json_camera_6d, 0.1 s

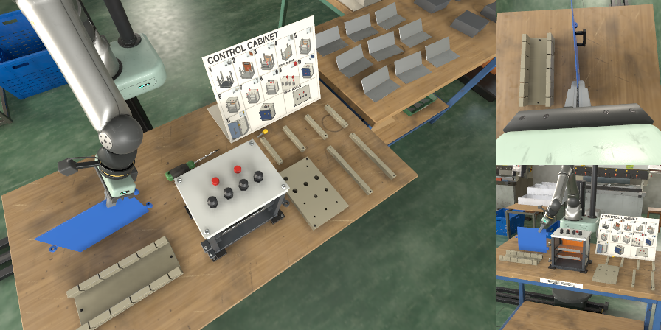R -342 89 610, -44 67 61, -58 -72 38, 2. Base. Camera 750, 2 -47 -88
{"arm": {"position": [-0.342, 0.089, 0.610], "rotation": [-0.688, 0.188, -0.701, -0.580, -0.722, 0.377], "gripper": 0.002}, "base": [0.000, 0.000, 0.000]}

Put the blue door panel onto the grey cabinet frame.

{"arm": {"position": [-0.342, 0.088, 0.607], "rotation": [-0.686, 0.191, -0.702, -0.585, -0.719, 0.376], "gripper": 0.000}, "base": [0.000, 0.000, 0.000]}
